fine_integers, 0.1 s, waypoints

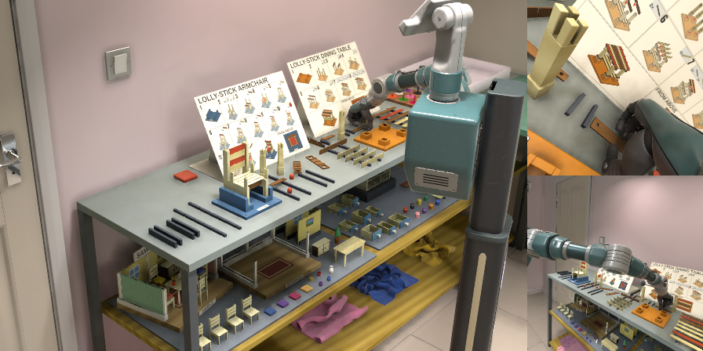R 441 -730 -1, -7 -15 -99, 93 -37 -1, 12, tips 17 27 106, 17 66 108, 6 43 74, -10 40 66, -21 39 60. Base. Camera -211 1771 1037, 34 -83 -43, -92 -38 1
44052,-73041,-108,25163,17164,-2199,1231,1746,2750,10602,1738,6630,10758,584,4331,7428,-968,4022,6611,-2144,3886,5993,0,0,0

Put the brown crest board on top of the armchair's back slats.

44052,-73079,-92,25164,17163,-2204,849,1743,3011,10594,1805,6368,10744,582,4338,7446,-969,4023,6614,-2124,3888,6005,26,69,5
